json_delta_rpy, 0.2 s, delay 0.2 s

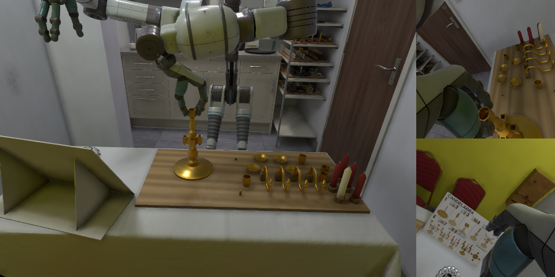R 604 -510 488, 0 0 -100, 100 0 0, 119, tips 21 -14 152, 30 130 154, 6 130 155. L 622 -86 255, 1 0 -100, 60 -80 0, 21, tips 21 -37 153, 34 -79 155, 8 -78 154. Base. Camera 1419 96 565, -88 -14 -46, -16 99 1

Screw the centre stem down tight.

{"left": {"position": {"x": 0.9, "y": 1.0, "z": 0.2}, "rotation": {"roll": -0.3, "pitch": -0.3, "yaw": 21.4}, "grip": 0.24, "thumb": {"thumb_x": -0.1, "thumb_y": 3.0, "thumb_z": 0.0}, "index": {"index_x": -0.9, "index_y": -2.5, "index_z": 0.1}, "middle": {"middle_x": 0.0, "middle_y": -2.4, "middle_z": 0.1}}}
